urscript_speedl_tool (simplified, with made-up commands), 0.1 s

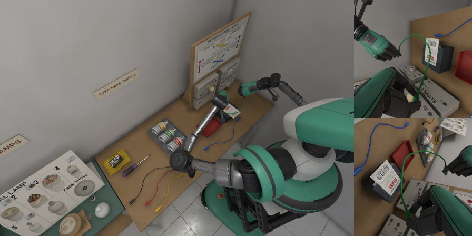R 382 845 747, -14 71 69, -88 23 -42, 1, tips 14 36 125, 16 58 127, 7 45 66, -10 42 60, -21 41 54. L 194 812 652, -41 70 59, -90 -20 -39, 1, tips 16 -35 124, 16 -57 126, 7 -45 62, -10 -43 56, -22 -42 51. Base. Camera 1053, -3 84 55, 100 4 0

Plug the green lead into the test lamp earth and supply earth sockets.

right: speedl(in_tool([0.009, 0.001, 0.232, -0.25, 0.03, -0.40]), a=5)
right: rq_move(255)
right: set_thumb([0.010, 0.026, -0.009])
right: set_index([0.000, -0.014, -0.016])
right: set_middle([0.000, 0.000, -0.010])
right: set_ring([0.001, 0.000, -0.010])
right: set_little([0.000, 0.000, 0.000])
left: speedl(in_tool([0.013, -0.075, 0.074, -0.16, 0.11, -0.20]), a=5)
left: rq_move(255)
left: set_thumb([0.000, 0.000, 0.000])
left: set_index([0.000, 0.000, 0.000])
left: set_middle([0.000, 0.000, 0.000])
left: set_ring([0.000, 0.000, 0.000])
left: set_little([0.000, 0.000, 0.000])
set_base([0.000, 0.000, 0.00])
